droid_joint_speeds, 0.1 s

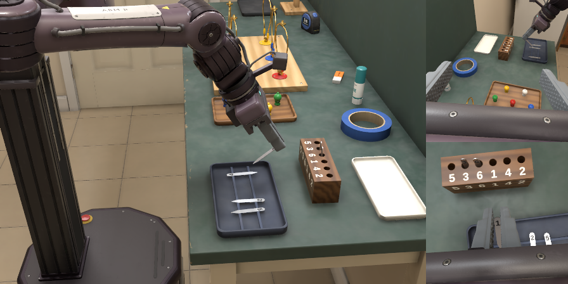R joints 104 96 -113 121 -53 -19 -69, 470 -404 103, 53 -2 -85, -4 -100 0, 8. L joints 32 50 -10 118 -64 18 -120, 479 83 314, 25 -92 -29, -97 -24 -9, 110. Torso joints 711. Camera 308 -1204 615, 4 84 -53, 100 -6 -2

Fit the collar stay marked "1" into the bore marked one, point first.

[0.15, 0.44, -0.40, 0.23, 0.99, -0.24, -0.68, 0.95, 0.01, 0.00, 0.00, 0.00, 0.00, 0.00, 0.01, 0.00, -0.002]
